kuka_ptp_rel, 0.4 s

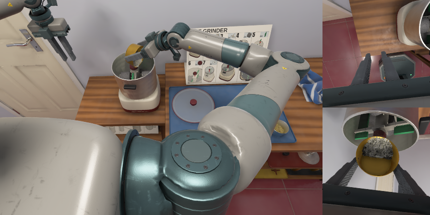R joints 69 46 -77 111 -105 35 1, 661 -47 272, 39 75 -53, -89 46 0, 94. L joints 93 43 -88 99 -88 93 -123, 623 246 286, 0 0 -100, 0 -100 0, 29. Torso joints 793. Base. Camera 26 -210 767, 55 6 -83, 1 -100 -6

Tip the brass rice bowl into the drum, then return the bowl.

R: PTP_REL {A1 -6.13, A2 3.70, A3 0.16, A4 0.10, A5 8.64, A6 -15.39, A7 -13.90}
R: GRIP(84.3)
